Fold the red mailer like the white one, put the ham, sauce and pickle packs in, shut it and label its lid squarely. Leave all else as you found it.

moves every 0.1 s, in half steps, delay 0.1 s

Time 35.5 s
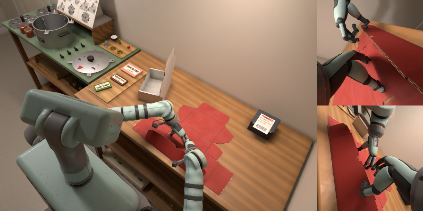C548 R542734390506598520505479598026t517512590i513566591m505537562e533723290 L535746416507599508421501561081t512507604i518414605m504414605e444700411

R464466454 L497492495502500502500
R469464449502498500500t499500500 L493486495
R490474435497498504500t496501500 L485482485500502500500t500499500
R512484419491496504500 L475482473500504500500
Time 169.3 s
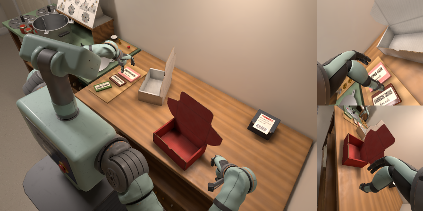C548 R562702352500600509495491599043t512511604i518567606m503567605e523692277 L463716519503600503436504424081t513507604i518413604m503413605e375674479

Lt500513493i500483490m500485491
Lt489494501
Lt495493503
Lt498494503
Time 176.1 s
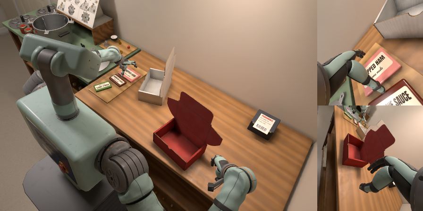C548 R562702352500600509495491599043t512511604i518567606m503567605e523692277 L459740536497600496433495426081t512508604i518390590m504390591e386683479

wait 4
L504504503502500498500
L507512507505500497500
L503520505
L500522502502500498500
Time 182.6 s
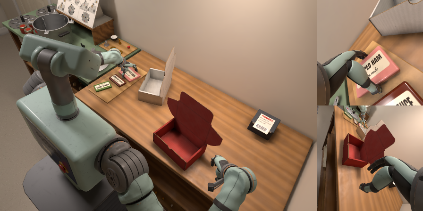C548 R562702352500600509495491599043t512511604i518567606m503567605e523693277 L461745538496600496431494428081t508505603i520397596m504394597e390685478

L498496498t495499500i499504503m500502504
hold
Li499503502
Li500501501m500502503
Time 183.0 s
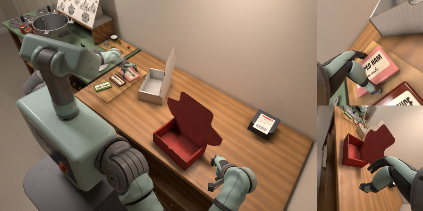C548 R562702352500600509495491599043t512511604i518567606m503567605e523692277 L461745538496600495431494428081t505505603i520398598m504392599e390685478

Lt499499499m500503503
Lm500503503
L498500500m500502502
L498500498t501500500m500501500
L504500491502502498500m500500499
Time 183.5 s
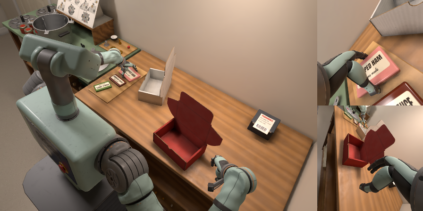C548 R562702352500600509495491599043t512511604i518567606m503567605e523692277 L461745538496600496431494428081t503504602i520398598m504393602e390685478

L509498483503504496500t502501501m500497497
L507496487t501500501i499498499m500497497
Li499497498
Lt499499500i499500500m500500501
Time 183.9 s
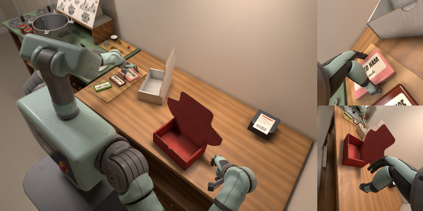C548 R562702352500600509495491599043t512511604i518567606m503567605e523692277 L463745536498600497430497429081t505505603i519398598m503391599e389686477

Li500501501m500501502
Li500505503m500507504
Li499509505m500510505
Li500509505m500510504
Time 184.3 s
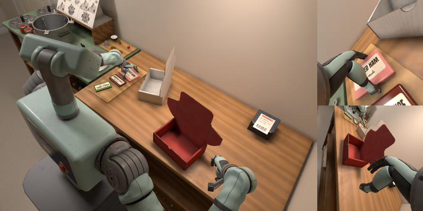C548 R562702352500600509495491599043t512511604i518567606m503567605e523692277 L463745536498600497430496429081t504504603i519399599m503394602e389686477

Lt499500500i500510505m499510504
Lt500499500i500510504m499510503
Lt503498501i500510504m499510503
Lt505497501i499510503m499510502
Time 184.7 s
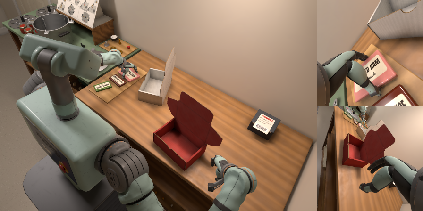C548 R562702352500600509495491599043t512511604i518567606m503567605e523692277 L463744536498600498430497429081t503508602i519407603m503401605e389686477

Lt506497501i499510503m500510502
Lt506496502m500510503
hold
hold
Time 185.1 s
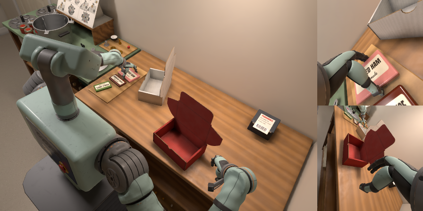C548 R562702352500600509495491599043t512511604i518567606m503567605e523692277 L463744536498600498430498429081t510511602i519411604m502405606e389686477

L498500500500502500500t498496501i500503501m500505501
L500500502502504498500t499499500i500499500m500500499
L500498502500504498500t499500499i500498499m500498498
L500494502500504498500t500502499i500499499m500495498
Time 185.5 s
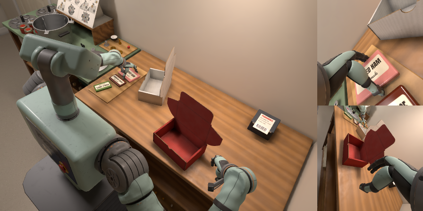C548 R562702352500600509495491599043t512511604i518567606m503567605e523693277 L463744536500600500428499431081t510511602i519407603m502406605e389686477

Lt499502499i500500499
hold
L495498503500504500500i500497498
L490498508502506498500i500497497
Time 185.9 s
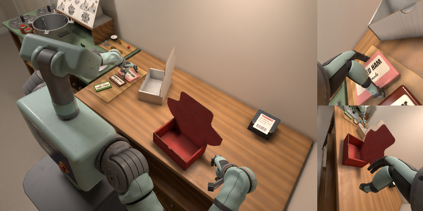C548 R562702352500600509495491599043t512511604i518567606m503567605e523692277 L463744537500600500427500432081t509514601i519409604m502402604e389686477

L488500510502506498500t500499500i500496496
L490500510502506498500i500498498
Lt501500500i500498499m501499498
hold
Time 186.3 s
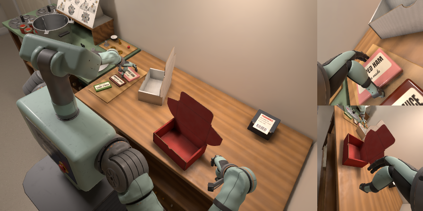C548 R562702352500600509495491599043t512511604i518567606m503567605e523692277 L461744539501600502424502435081t509513601i519406601m502402604e388686477

hold
Lt501501500
Lt503501501i499501501m501508503
L496498499500502500500t503498502i499503502m500510503
L494498501t502497502i499504502
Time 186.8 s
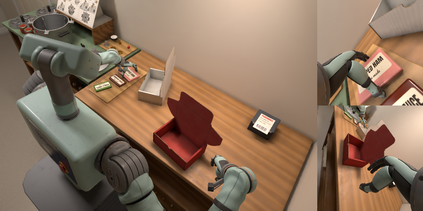C548 R562702352500600509495491599043t512511604i518567606m503567605e523692277 L461744539501600502424502435081t511514601i518406601m503405604e388686477

Lt501496502i500505503m500506501
Lt500499500i500504502m500504500
Lt500496501i500501500m501500500
Lt500489502i500505501m500502500
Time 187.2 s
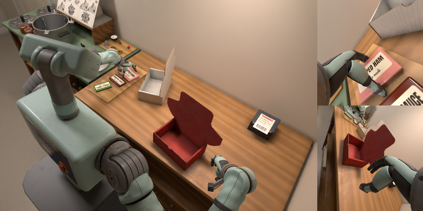C548 R562702352500600509495491599043t512511604i518567606m503567605e523692277 L461744539501600502423502436081t513513602i518409604m503412605e388686477

Lt500482504i499509502m500504501
Lt500482503i499510502m500506501
Lt500484503i500511503m500507501
hold
Lm500508501
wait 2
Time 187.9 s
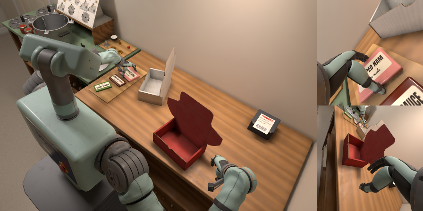C548 R562702352500600509495491599043t512511604i518567606m503567605e523692277 L461744539501600501423502436081t513510603i518410603m503411605e388686477

hold
hold
L498500498
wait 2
L498496500
L498490500
L498480498
L498470498
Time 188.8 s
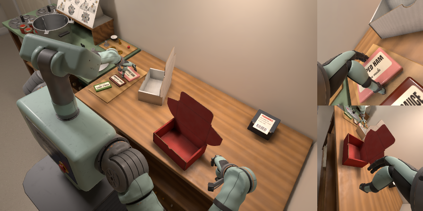C548 R562702352500600509495491599043t512511604i518567606m503567605e523693277 L461743539501600501423502436081t513510603i518410603m503411605e387685478

L498464498
L498460498
L496462497
L496470497
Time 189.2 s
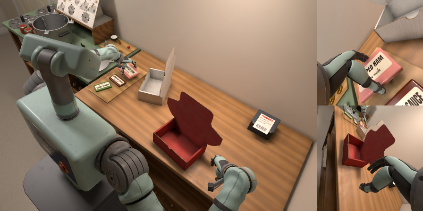C548 R562702352500600509495491599043t512511604i518567606m503567605e523692277 L461736539501600502423502436081t513510603i518410603m503411605e386683478

L498482498
L498492498
hold
hold
L494480491
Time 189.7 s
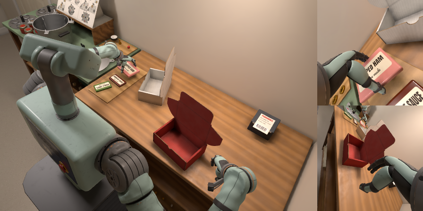C548 R562702352500600509495491599043t512511604i518567606m503567605e523692277 L461734539501600502423502436081t513510603i518410603m503411605e384681479

L490460480
L485442471500500498500
L484432458
L488434437500500498500
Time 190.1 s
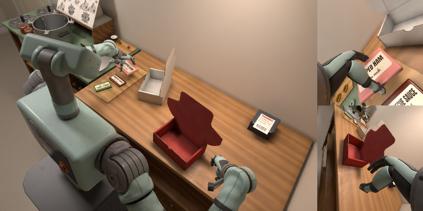C548 R562702352500600509495491599043t512511604i518567606m503567605e523692277 L459726535502600502423503436081t513510603i518410603m503411605e379678479

L494448415500500498500
L503472401
L510490396
L513498394
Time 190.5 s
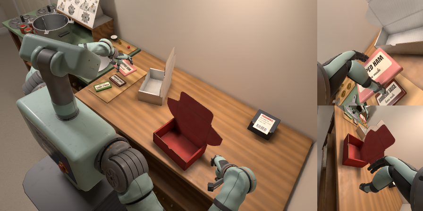C548 R562702352500600509495491599043t512511604i518567606m503567605e523692277 L458716515503600503424504436081t513510603i518410603m503411605e368672477

L513502392498498500500
L513502391
L513502391
L515502393
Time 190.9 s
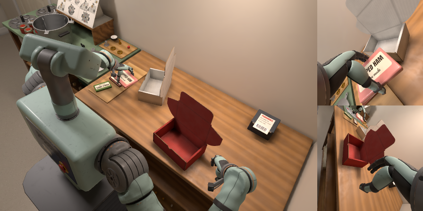C548 R562702352500600509495491599043t512511604i518567606m503567605e523692277 L461717494503600503424504435081t513510603i518410603m503411605e367674477

L517500393t501485503i499511503
L521500394
L524500397500498500500
L532500398
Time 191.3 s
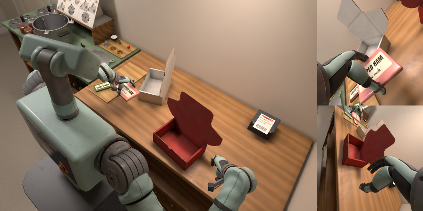C548 R562702352500600509495491599043t512511604i518567606m503567605e523692277 L466718468503600503425504435081t513510603i518410603m503411605e379684476

L538500399
L547500405
L558500413498498500500
L570500424
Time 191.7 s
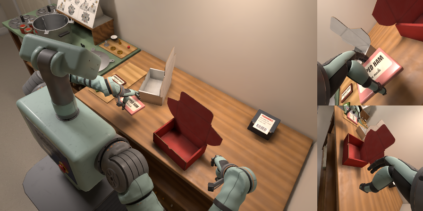C548 R562702352500600508495492600043t512511604i518567606m503567605e523692277 L476719447503600503425504434081t513511603i518411604m503411605e402696472

L580498436e611516463
L586498447500500500500e605502463
L591498453t499484503m500507501e598496458
L589498452500498498500e591494453
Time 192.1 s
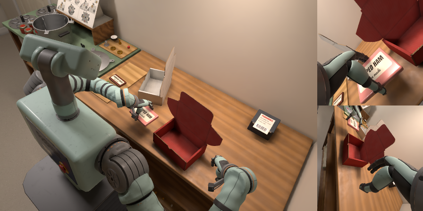C548 R562702352500600509495491600043t512511604i518567606m503567605e523692277 L495720433502600503426503433081t514511603i518411604m503411605e426697463

L586498447e586488447
L583500441e580484444
L581500438498500498500e575480439
L577502438e572478437
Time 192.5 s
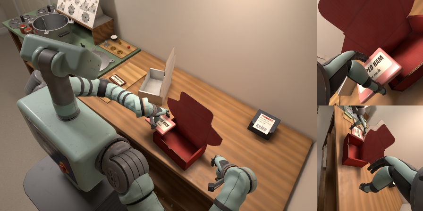C548 R562702352500600509495491600043t512511604i518567606m503567605e523692277 L513720422502600503426504432081t513511603i518411604m503411605e440695454

L573502439e568460444
L561500447498498498500e563444459
L547498460e551442469
L526498481e528464483
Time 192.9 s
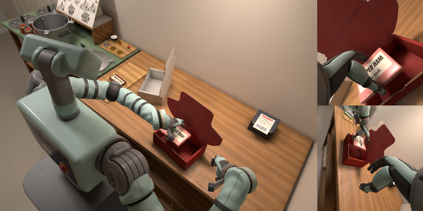C548 R562702352500600509495491599043t512511604i518567606m503567605e523692277 L531722407502600503427504432081t513511603i518411604m503411605e458684440

hold
hold
hold
hold
